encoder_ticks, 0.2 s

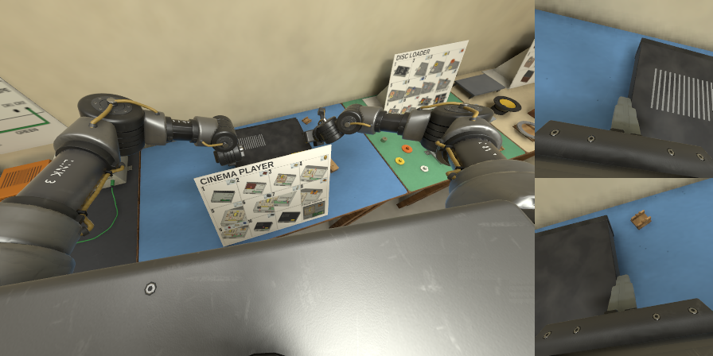R joints 66 43 -95 90 -34 -36 -68, 636 -291 63, 58 6 -82, 11 -99 1, 0. L joints 79 4 -116 84 -61 -44 -3, 596 72 65, 57 8 -81, 12 -99 -1, 0. Torso joints 874. Base. Camera 115 -11 701, 47 -8 -88, -17 -99 0
2799,2536,970,3073,1656,1635,1276,0,2948,2092,725,3009,1348,1550,2019,0,874,0,0,2048

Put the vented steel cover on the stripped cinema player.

2792,2533,968,3070,1672,1638,1267,0,2940,2089,723,3002,1362,1544,2013,0,874,0,0,2048
